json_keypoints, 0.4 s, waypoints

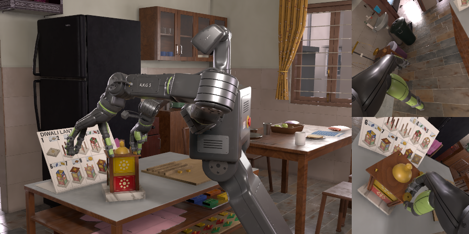R 419 -160 209, 0 2 -100, 71 -71 -1, 16, tips 15 30 124, 24 62 125, 6 60 124, -10 42 56, -22 42 51. L 314 400 325, 0 0 -100, -100 0 0, 96, tips 15 12 123, 21 -106 124, 4 -106 125, -13 -107 122, -28 -104 102. Base. Camera -273 1419 574, 31 -94 -12, -95 -31 1
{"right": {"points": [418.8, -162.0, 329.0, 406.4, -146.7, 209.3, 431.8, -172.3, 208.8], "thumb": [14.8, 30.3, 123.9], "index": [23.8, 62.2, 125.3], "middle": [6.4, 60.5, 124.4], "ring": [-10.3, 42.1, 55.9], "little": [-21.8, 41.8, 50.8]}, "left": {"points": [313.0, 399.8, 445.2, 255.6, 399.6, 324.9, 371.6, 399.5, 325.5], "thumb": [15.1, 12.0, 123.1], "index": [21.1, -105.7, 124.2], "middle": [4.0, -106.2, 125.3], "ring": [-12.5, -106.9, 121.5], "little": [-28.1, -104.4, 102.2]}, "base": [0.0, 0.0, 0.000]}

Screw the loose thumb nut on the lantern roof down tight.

{"right": {"points": [419.6, -159.7, 330.2, 419.7, -148.7, 210.3, 419.7, -170.2, 210.2], "thumb": [18.4, 44.3, 119.9], "index": [22.3, 53.3, 122.4], "middle": [6.2, 57.4, 122.6], "ring": [-10.5, 42.4, 55.6], "little": [-21.4, 41.8, 50.7]}, "left": {"points": [312.8, 400.7, 445.3, 255.4, 400.4, 325.0, 371.4, 400.3, 325.6]}}
